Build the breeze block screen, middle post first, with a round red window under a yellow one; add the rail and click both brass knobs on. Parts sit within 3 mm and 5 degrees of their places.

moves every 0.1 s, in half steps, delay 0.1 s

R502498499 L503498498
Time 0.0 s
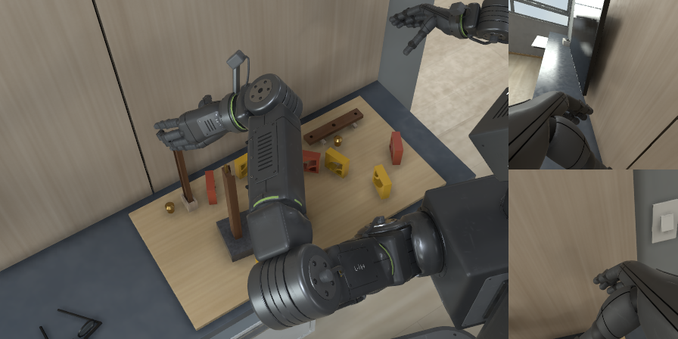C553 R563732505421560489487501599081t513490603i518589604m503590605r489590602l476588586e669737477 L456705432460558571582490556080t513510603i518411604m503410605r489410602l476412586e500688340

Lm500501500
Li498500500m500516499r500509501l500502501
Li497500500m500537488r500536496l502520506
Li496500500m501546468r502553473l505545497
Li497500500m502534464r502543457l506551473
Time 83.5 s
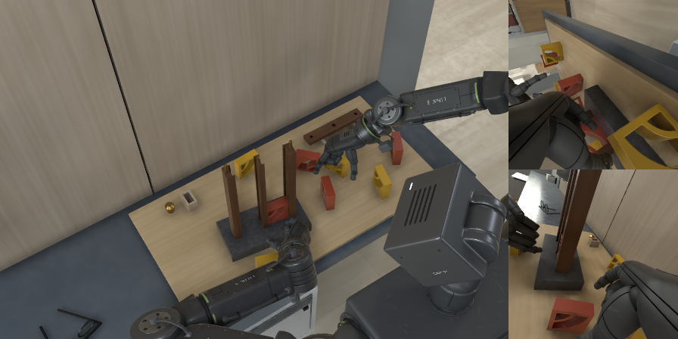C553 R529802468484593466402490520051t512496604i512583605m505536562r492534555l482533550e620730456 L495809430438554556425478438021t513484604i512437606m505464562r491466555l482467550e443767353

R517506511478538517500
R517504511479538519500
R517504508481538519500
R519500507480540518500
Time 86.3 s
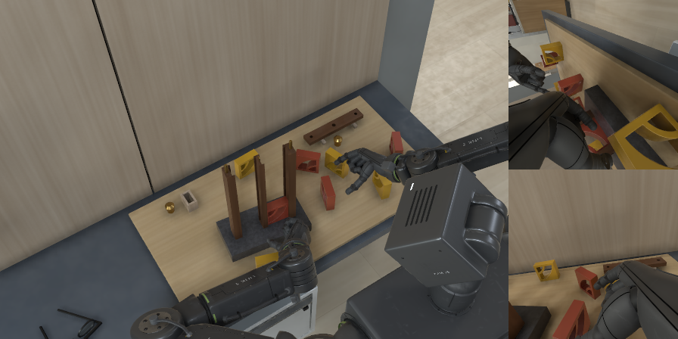C553 R533803465425564483478500598050t512497604i513582605m505536562r492534555l482533550e640744448 L495809430438554556425478438021t513484604i512437606m505464562r491466555l482467550e443767353

R459538488t500506500i500496500
R467532490i500496500e466538510
R480520494t500505500i500496500e479530504
Rt500505500i500496500
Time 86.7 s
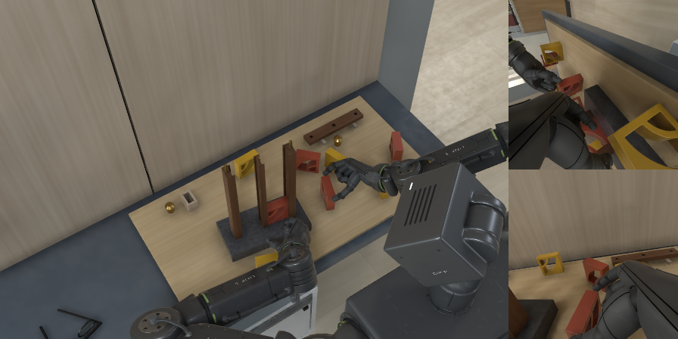C553 R526810464425564484479500598042t512503604i513577606m505536562r492534555l482533550e633751451 L495809431438554556425478438021t513484604i512437606m505464562r491466555l482467550e443767353

Rt500505500i500496500
Rt500499500i500496500
Rt500503500
Rt501511500i501490500m500500498r500500498l501500498
Rt501520499i501484500m500500497
R501498497i501483499r500500497
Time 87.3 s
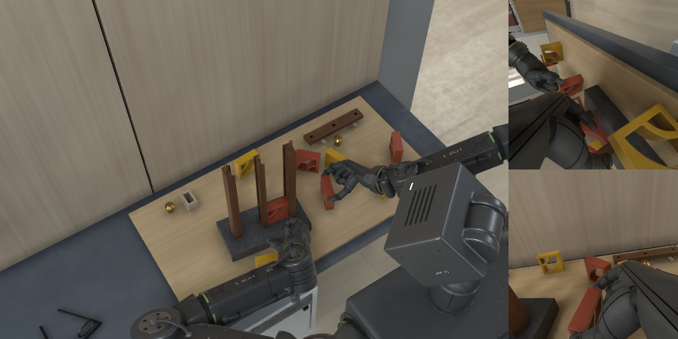C553 R525810464425564484479500598037t513506604i513574605m505536561r492534554l482533549e632753451 L495809430438554556425478438021t513484604i512437606m505464562r491466555l482467550e443767353

R499482496t500515499i501485499m500500497l500500498 L502486499502508496500
R499452496501498497500t500511499i501488499r500500498 L502462499506520491500e479464475
R498428489503494491500t500509500i500491500m500500497r500500498l500500498 L503438501509532485500e468444459
R497418478506486480500t501508500i501492500r500500498l501501498 L503424501511540481500e464432449
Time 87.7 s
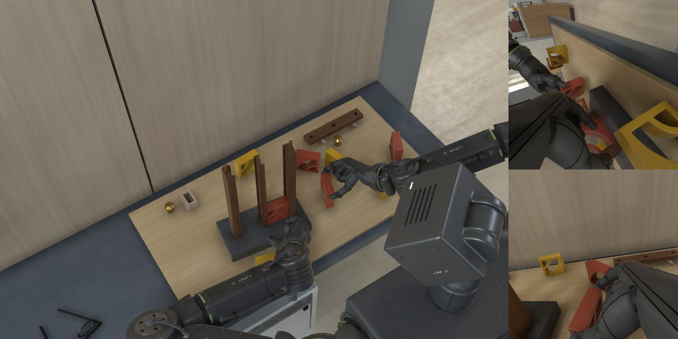C553 R525808464425564484479500598037t512506605i513574605m505536558r492534552l482533547e632752451 L495807431441555559422480440021t513484604i512437606m505464562r491466555l482467550e441765352

R495420467509480470500t501507500i500493500m500500497r500500498 L503418501511542476500
R495428460510474465500t501506500i500494500m500501498r500501498l500501499 L501414502512542475500
R494432458513472461500i500495500m500501499r500501499 L496406501514540474500
R496436457514470462500t501505500m500500501 L490396499521538474500
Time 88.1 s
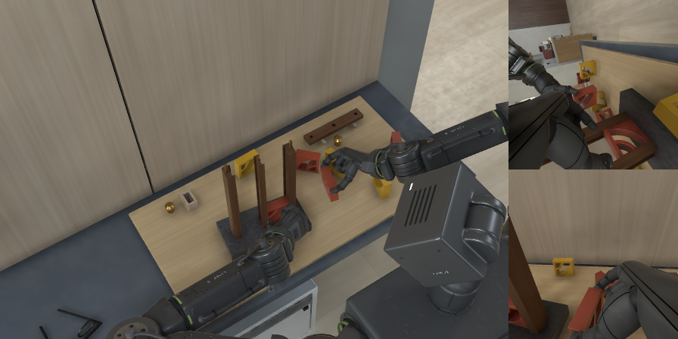C553 R525794459439577480468500595038t512506605i512574605m505537555r492534549l482534545e631740453 L497793432466557575408496462021t513484604i512437606m505464562r491466555l482467550e436754343

R495436456515470461500r500501501l500500501e460408505 L481390496529530474500
R495436456518470462500t500505500m500500502e457406500 L472390494537518476500
R495436456519472464500i501495500e452410496 L466398491541506478500
R495438456520472465500e453414490 L465414490541498483500
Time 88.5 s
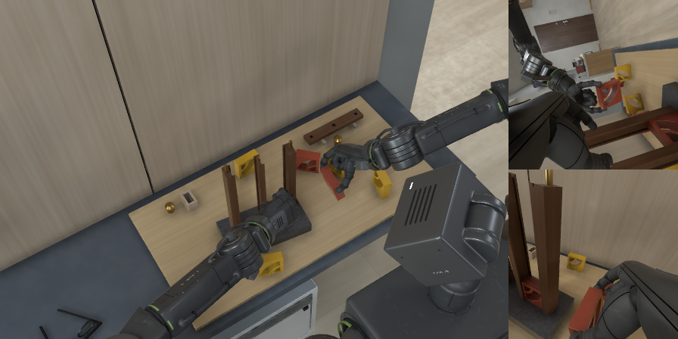C553 R525785452458588478454500589038t513506605i512574605m505537556r492535550l482534545e625725454 L495777432485549586403512477021t513484604i512437606m505464562r491466555l482467550e433744332

R495438456521472467500t500504500r500499501e455416486 L470436491533494488500
R497438454524470468500m500500501 L482464495520494494500
R497438454524472468500l500499501 L493486497511496498500
R497440454527472468500i500496501 L499496498
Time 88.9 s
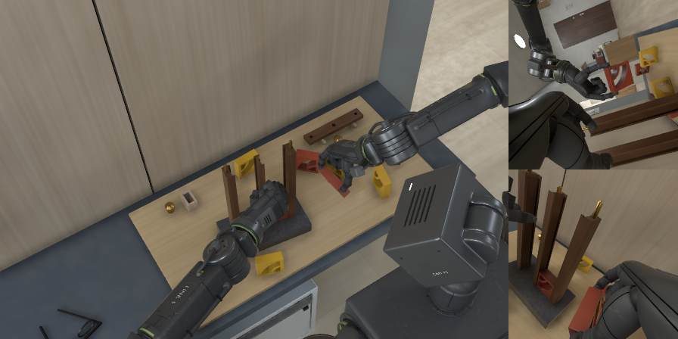C553 R525774444482598487438500579038t513505605i513574605m505537557r492534551l482534546e618711452 L490764431487532594405524479021t513484604i512437606m505464562r491466555l482467550e434749323

R494440454528472470500
R494440454529472471500
R494440454529470471500
R492442458529470474500e458438461
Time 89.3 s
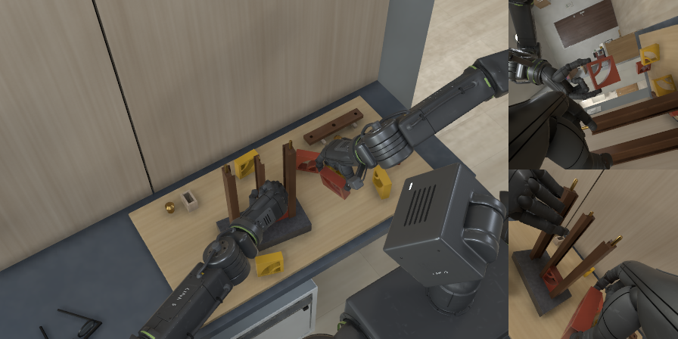C553 R524764438501600502426499568038t513505604i513575606m505537558r492534551l482533546e610699447 L489764431487531594405525479021t513484604i512437606m505464562r491466555l482467550e434751322

R488444463530470476500e459442460
R481446467529468479500e460450461
R477450472530468480500e461458466
R471452478530466483500e462466467
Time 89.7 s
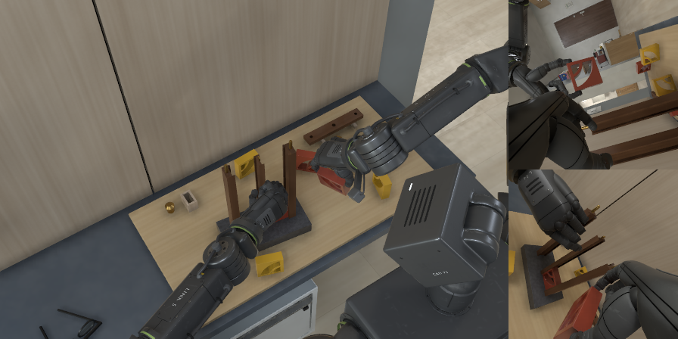C553 R522755432513597520415500553038t513505604i513575606m505537558r492534551l482533546e603689440 L489764431487531594405525479021t513484604i512437606m505464562r491466555l482467550e434751322

R466456484532464486500
R459458488530464488500
R453460495531462489500
R450462499531462492500
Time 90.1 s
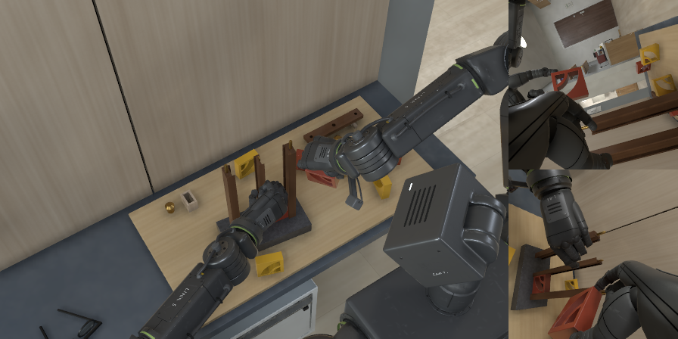C553 R516747430515590540406500535038t513505604i513575606m505537558r492534551l482533546e597683435 L489764431487531594405525479021t513484604i512437606m505464562r491466555l482467550e434751322

R446466504529460493500
R440468510528460496500
R436470515528460499500
R434470517528460499500e476504499
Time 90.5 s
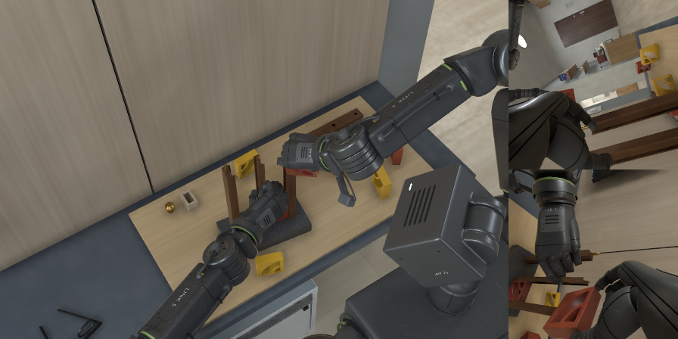C553 R505741432508582557401501512038t513505604i513575606m505537558r492534551l482533546e592682434 L489764431487531594405525479021t513484604i512437606m505464562r491466555l482467550e434751322

R434470519527458501500e477506501
R434472519527458504500
R434472519527458504500
R435472521526458507500
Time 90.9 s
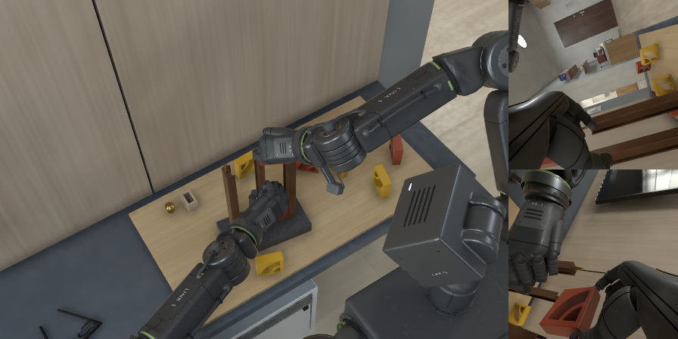C553 R495737435495573568400501491038t513505604i513575606m505537558r492534551l482533546e588683433 L489764431487531594405525479021t513484604i512437606m505464562r491466555l482467550e434751322

R437472520526460507500
R441474519524462508500
R453478516520470509500
hold
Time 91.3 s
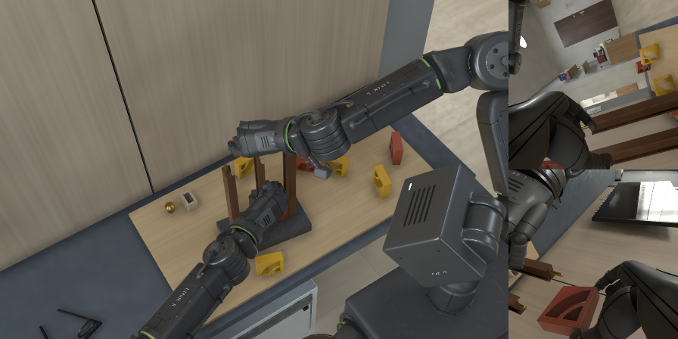C553 R483732439476562575405501469038t513505604i513575606m505537558r492534551l482533546e584686436 L489764431487531594405525479021t513484604i512437606m505464562r491466555l482467550e434751322

hold
R502498499501496502500
hold
hold
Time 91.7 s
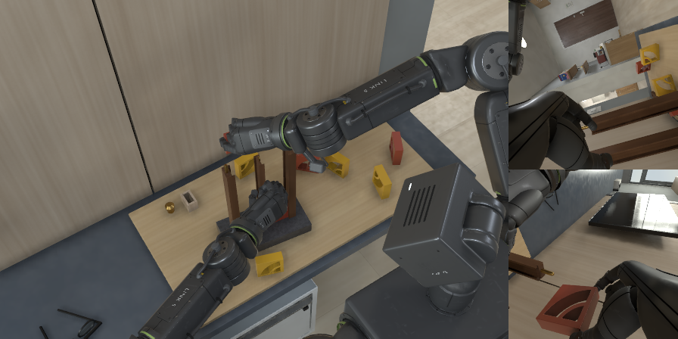C553 R479731440468557576408500461038t513505604i513575606m505537558r492534551l482533546e584687437 L489764431487531594405525479021t513484604i512437606m505464562r491466555l482467550e434751322

hold
R503498501
hold
hold
L504500499
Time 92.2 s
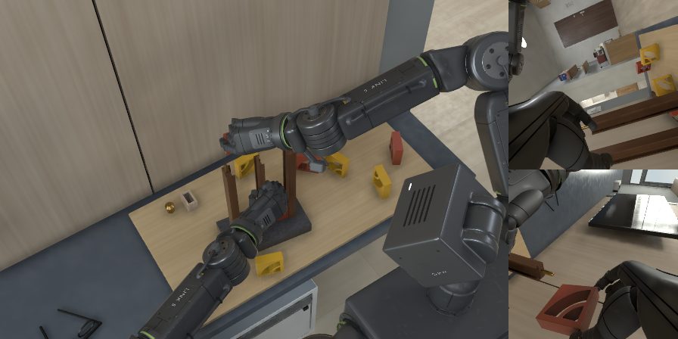C553 R479731440468557575408500461038t513505604i513575606m505537558r492534551l482533546e584687437 L489764431487531594405525479021t513484604i512437606m505464562r491466555l482467550e434751322

hold
hold
hold
R503504501488500496500t501509500i500491500
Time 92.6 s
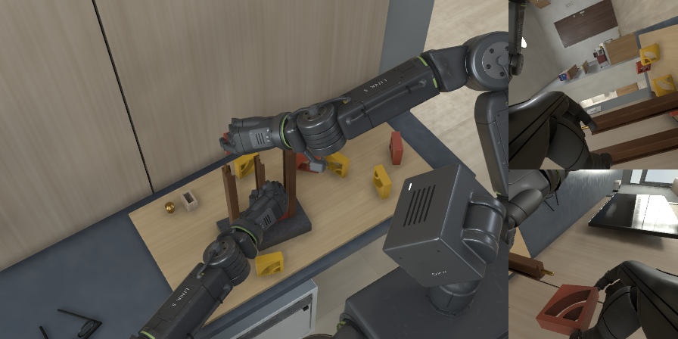C553 R479731440468557575408500461038t513505604i513575606m505537558r492534551l482533546e584687437 L489764431487531594405525479021t513484604i512437606m505464562r491466555l482467550e434751322

R501508502478498493500t501516499i500484499m500500499r499501499l500501499
R501510502469498489500t502520498i501481498m500500498r499501498l501501498e497508507
R499510503465498487500t501520498e497512509
R501510502465496487500m500500498r500501498l500501498e495518515
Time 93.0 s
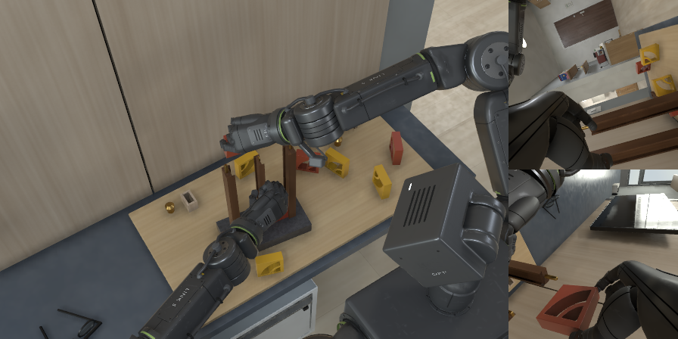C553 R478732440470565569408500460037t513506605i512573606m505537557r491535550l482534546e584688438 L489764431487531594405525479021t513484604i512437606m505464562r491466555l482467550e434751322

R501510502469496489500m500500498r500501498
R501506502480498494500t500519498m500500498
hold
R503500501497500499500
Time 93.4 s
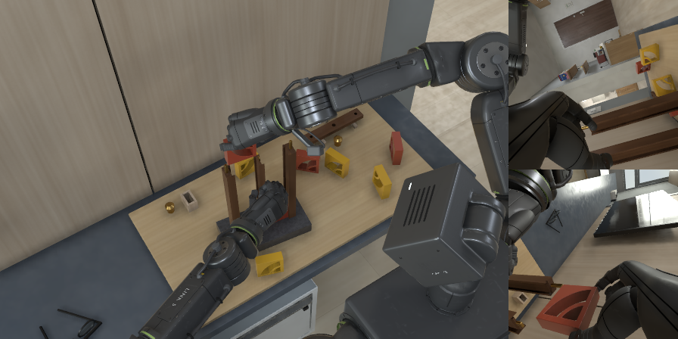C553 R478734440474579556409499459037t514506605i513573605m505537554r491536548l482535544e583691440 L489764431487531594405525479021t513484604i512437606m505464562r491466555l482467550e434751322

R503498498
hold
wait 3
R507498500
hold
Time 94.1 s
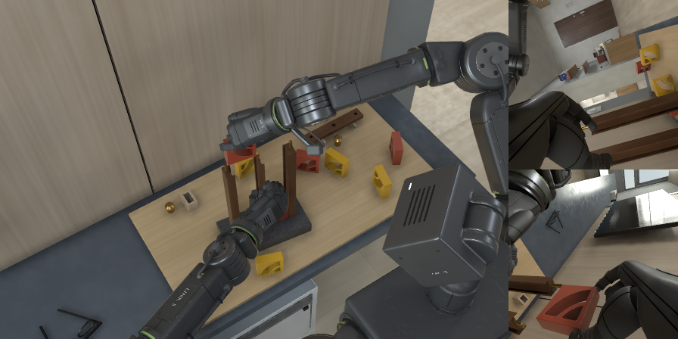C553 R478735440474579555409499459036t514506605i513573605m505537554r491536548l482535544e583691440 L489764431487531594405525479021t513484604i512437606m505464562r491466555l482467550e434751322

hold
hold
hold
R502510499497498495500t499519498i502481499m500501499r500500499l500500499 L495494515
R503522501495498492500 L489490534
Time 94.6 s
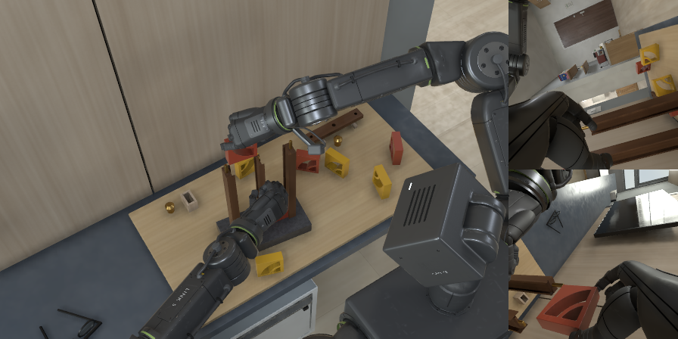C553 R479735440474579555409499459036t514506605i513573605m505537554r491536548l482535544e584691441 L489764431487531594405525479021t513484604i512437606m505464562r491466555l482467550e434751322

R501530502495498492500 L483486547
R503530501 L482486550
R504522499 L484486537
R506514498 L488488522
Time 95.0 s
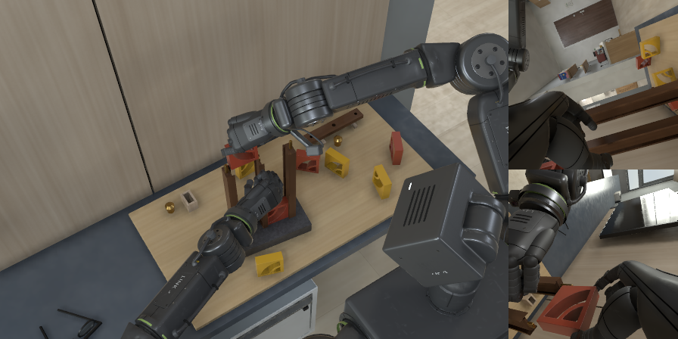C553 R478738441477582552409501458037t512507604i514574606m505538553r491536547l481535543e582694442 L487763436487531594405525479021t513484604i512437606m505464562r491466555l482467550e434748327

R506512498 L494492509
R506516498
R504526499
R504530499t502519498i500481498e497506502
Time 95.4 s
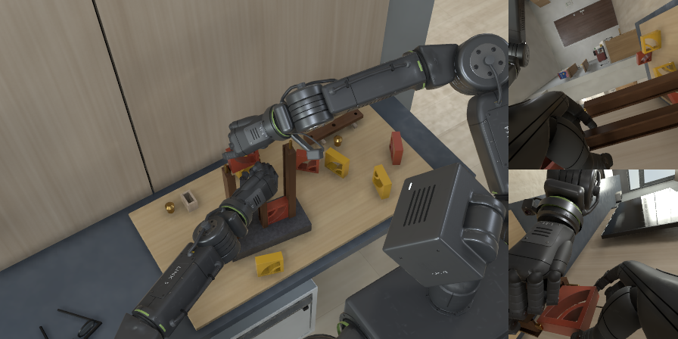C553 R479742441477582552409501458037t512507604i514574606m505538553r491536547l481535543e582694442 L485761440487531594405525479021t513484604i512437606m505464562r491466555l482467550e433746329

R503524501e497504502
Re498502501
hold
hold
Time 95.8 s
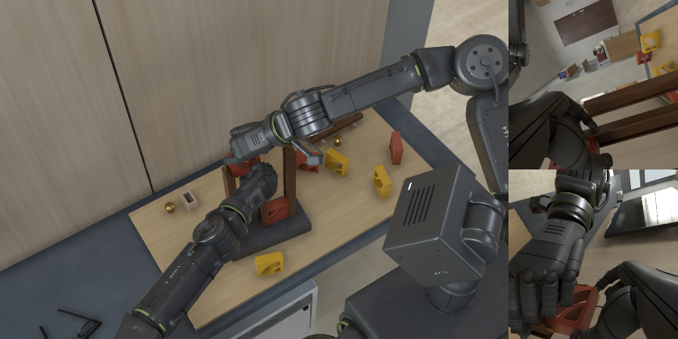C553 R479746441477582552409501458037t513506605i513573605m505538553r491536547l481535543e582695443 L485761440487531594405525479021t513484604i512437606m505464562r491466555l482467550e433746329

hold
Rt501514499i501486499
Rt500505500i500495500
Rt500499500i500501500
Rt500499500i500501500
Rt500498500i500501500
Rt500498500i500502500
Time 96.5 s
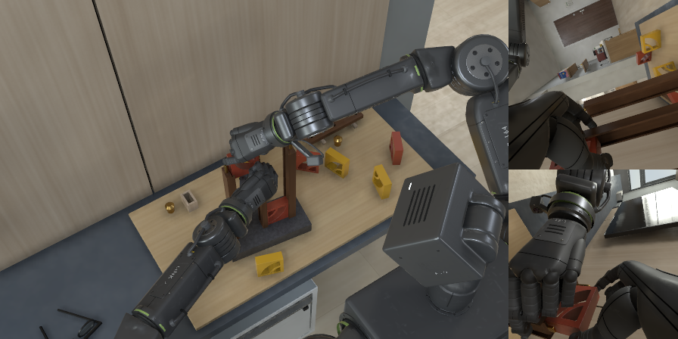C553 R479746441477582552409501458040t513504605i513576605m505538553r491536547l481535543e581695443 L485761440487531594405525479021t513484604i512437606m505464562r491466555l482467550e433746329

Rt500494500i500506500m500500501r500499501l500500501
Rt500493500i500507500m500499504r500498503
Ri500504500m500500505r500499505l501498504
Ri500501500m500500505l501497504
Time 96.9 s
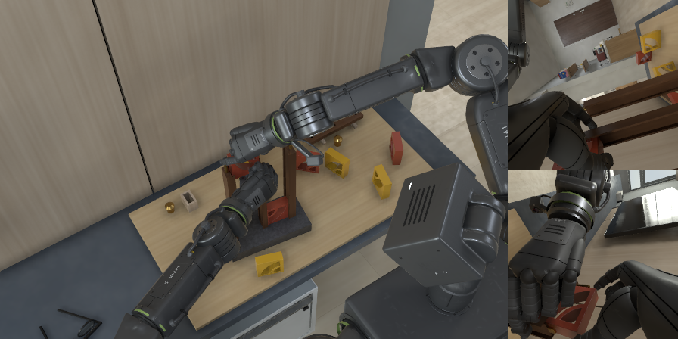C553 R479746441477582552409501458050t513498605i512582605m505537555r492534549l481535544e581695443 L485761440487531594406525479021t513484604i512437606m505464562r491466555l482467550e433746329

R504498499t500499500m500500505r500500502l501499504
Rm500499504r500500502l500500503
R504492499m500499503 L503504498498500501500
R508468497r500500502 L502528499492502498500
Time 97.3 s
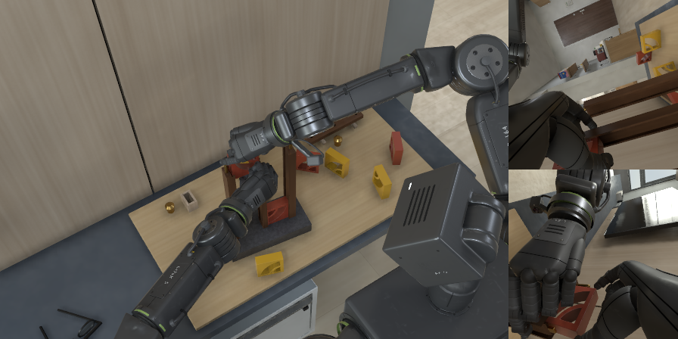C553 R479746441477582552409501458051t513496604i512582605m505537561r492534552l482533548e582695443 L485761440487531594406525479021t513484604i512437606m505464562r491466555l482467550e433746329

R518446498498502501500r500500502l501500501 L503556501483504496500t499499500
R549456516498512501500e546482497 L503582501477506494500
R581486540497524502500e572484504 L503598501472508494500
R605518563496532501500r500500501e589492509 L503602501470510498500t498500500
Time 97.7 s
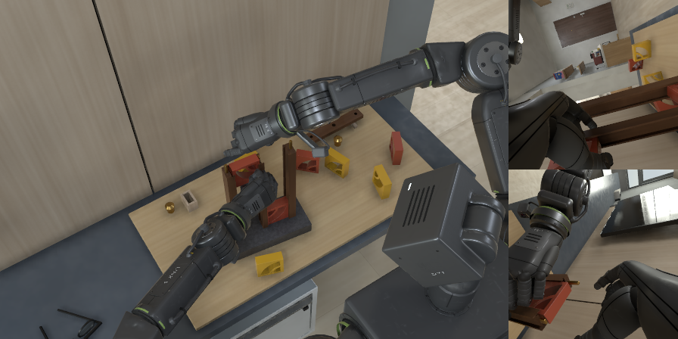C553 R483740442478582553408501461051t513496604i512582605m505537562r492534555l482533550e585693442 L484771440490540591406525479020t513484604i512437606m505464562r491466555l482467550e433746331

R615534571494536502500 L506600501469512501500
R615546573496538501500 L506582498470516512500
R608556575497538502500 L507564496472520523500t499500500
R595572576500540500500e561532517 L505550492475524531500
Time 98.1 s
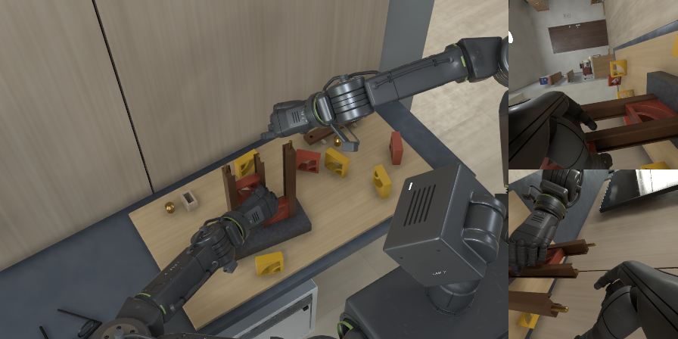C553 R499744452487583554403499478051t513496604i512582605m505537562r492534555l482533550e600693444 L485786440495553585404522481021t512484605i512437606m505464562r491466555l482467550e434741338

R579588577503538501500e540538522 L505548492477524531500
R555604574507538500500 L503564493483518525500
R533616569511534498500 L501582494488512518500
R510624563514532496500 L502594496t500501500
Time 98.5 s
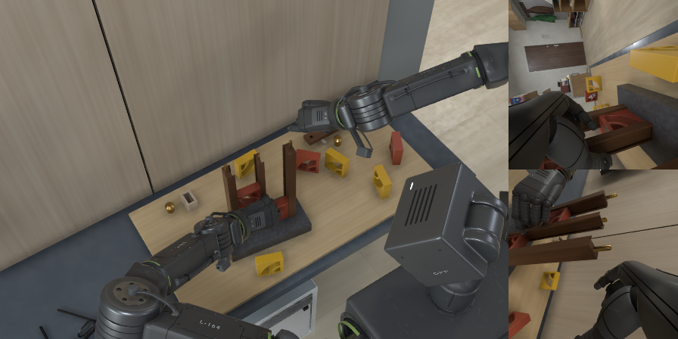C553 R514758466498583556400498500051t513496604i512582605m505537562r492534555l482533550e609699448 L486795439497562578400504493021t512484605i512437606m505464562r491466555l482467550e437728349

R493628559516528495500 L501590497t500501500
R484632556517526496500 L505572492
R481630551517524496500e428598533 L506548484
R486616540512518497500e443596525 L511522473
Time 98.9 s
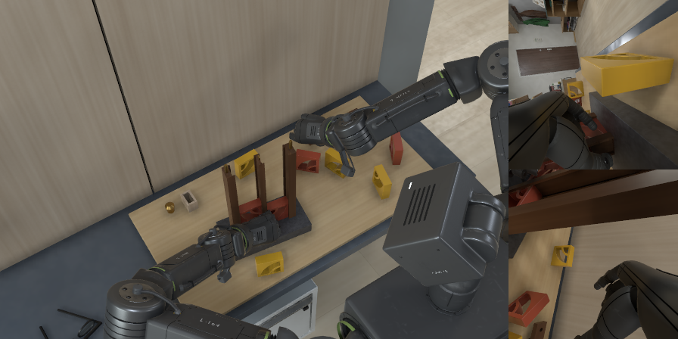C553 R514782478512578562402500519051t513496604i512582605m505537562r492534556l482533550e601712454 L486812439496564576400500495021t513484605i512437606m505464562r491466555l482467550e437737353

R492594529508512497500e460576516 L518500462
R498558516 L522484453
R500528507 L524476446t500499500
R500508500 L519480459
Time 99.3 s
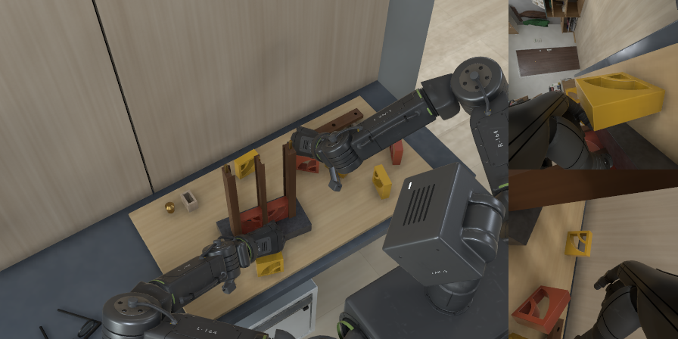C553 R513797483518575564403501526051t513496604i512582605m505537562r492534556l482533550e593725458 L489812432496564576400500495021t512484605i512437606m505464562r491466555l482467550e436740348

hold
L505496492
hold
hold
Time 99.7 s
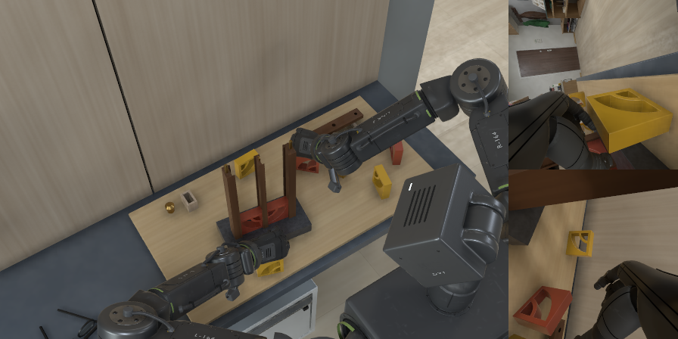C553 R513797483518575564403500526051t513496604i512582605m505537562r492534556l482533550e593726458 L490811428496564576400500495020t512484605i512437606m505464562r491466555l482467550e435739344

hold
hold
hold
L500500500
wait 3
R502516503t500501500i500499500
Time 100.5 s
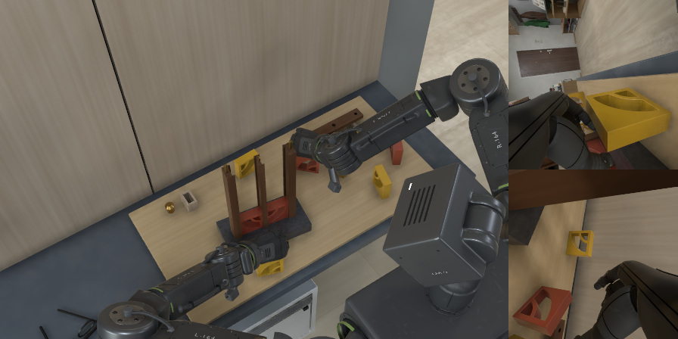C553 R513797483517575564403500526051t513496604i512582605m505537562r492534556l482533550e593726458 L490811428496564576400500495020t512484605i512437606m505464562r491466555l482467550e435739344

R504536509
R505552516
R506556517t499503500i500498500 L502498499
R508552516t499505500i500495500
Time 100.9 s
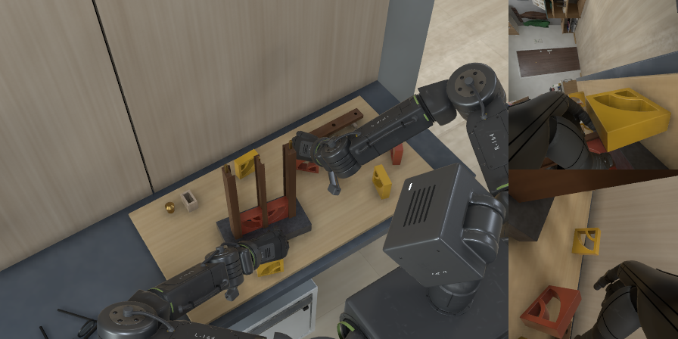C553 R513802485518575564403500526050t513497605i512581605m505537562r492534556l482533550e592729458 L490811428496564576400500495020t512484605i512437606m505464562r491466555l482467550e435739344

R508542512t500505500
R505526508t500504500i500496500
Rt500504500i500495500
Rt500504500i500495500
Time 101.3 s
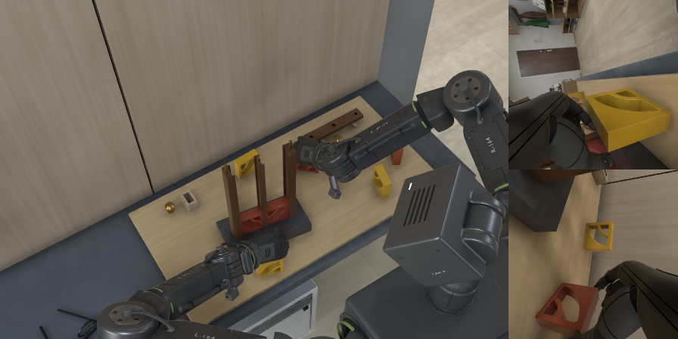C553 R514810487518575564403500526041t512503605i513576605m505537562r492534556l482533550e592734459 L490811428496564576400500495020t512484605i512437606m505464562r491466555l482467550e435739344

Rt500504500i500495500
Rt500505500i500494500r500500499
Rt501512500i501487500m500500498r500500497l500500498
Rt501519499i501482499m500500497
Rl500500498
R501484497t502520498i502481498m500500497r500500498l501500498 L507486493507502496500
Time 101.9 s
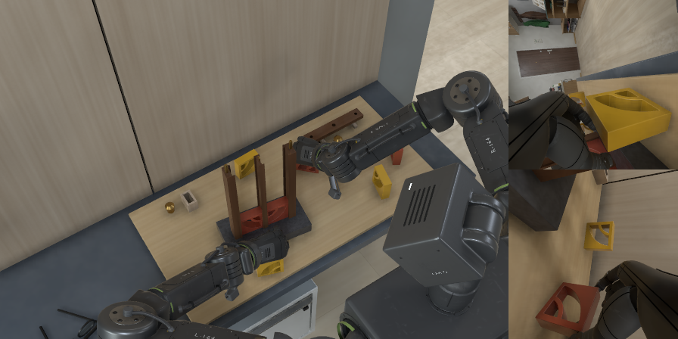C553 R514810487517575564403500526037t512505605i512572605m505537560r492534553l482533548e592735459 L490811428496564576400500495020t512484605i512437606m505464562r491466555l482467550e435739344

R501456497t501520498r500500498 L517462486517506489500
R496420491501496502500m500500497r500500498l500500498 L526434478527508483500
R490392480501492502500 L530414476534508478500
R482378469500488500500m500500497r500500498l500500498 L526402481540504477500
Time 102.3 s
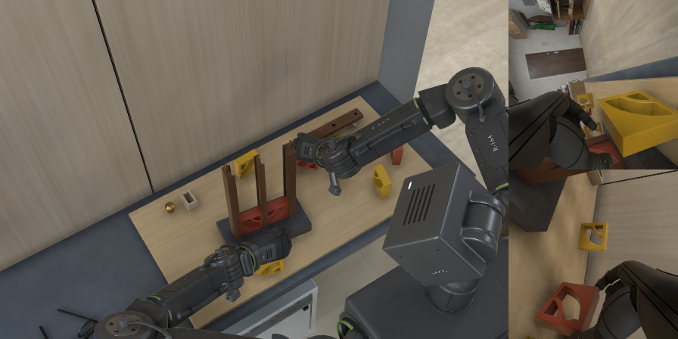C553 R514805487517575564403500525037t513505605i513572605m505537557r492534551l483533546e593732459 L492806427501559581400505497020t512484605i512437606m505464562r491466555l482467550e434741339

R478372462500484500500e509420485 L515398490542498477500
R474370460500482500500e509416480 L504396499545490480500
R474368457500480500500m500501498r500501498l500501499e508418476 L493398507545484485500
R474368457500480500500e509422473 L485400514543478489500
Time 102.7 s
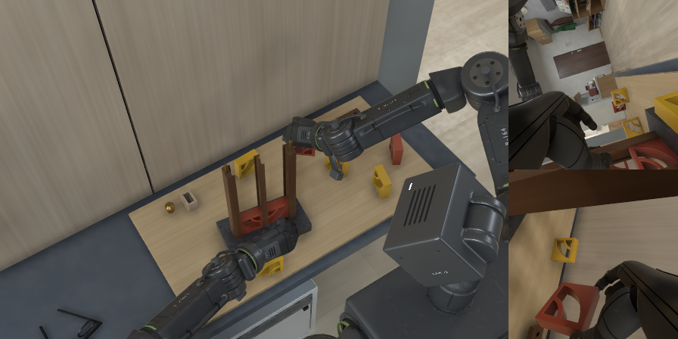C553 R510784482511574566401500517037t513505604i513572606m505537554r492534549l482533544e596719457 L496788425507539592402518500020t512484605i512437606m505464562r491466555l482467550e434750326

R474368457500480500500e508426471 L477406520543474493500
R475370459500482500500e506430470 L474412522540472495500
R473370458500482500500e505434468 L472422523537472498500
R473370458500482500500e503440467 L476440518527476497500
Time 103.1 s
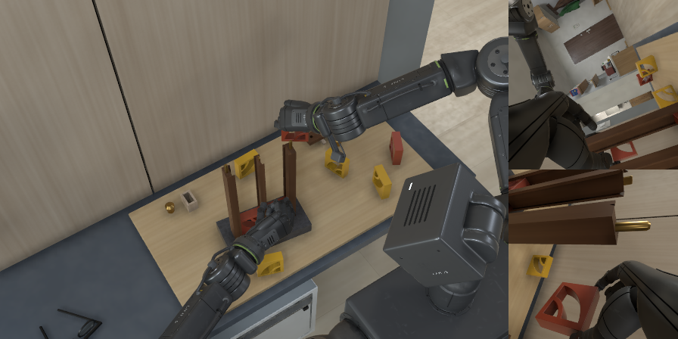C553 R505762475504574567400500506037t513505604i513572606m505538553r492535548l482534544e598706452 L493772429496516599403523493020t512484605i512437606m505464562r491466555l482467550e438763319

R472368456500480500500e500444467 L485464510518484498500
R468374451500478500500e494452468
R461386440500474500500e486460471
R448412424500468500500e470470476
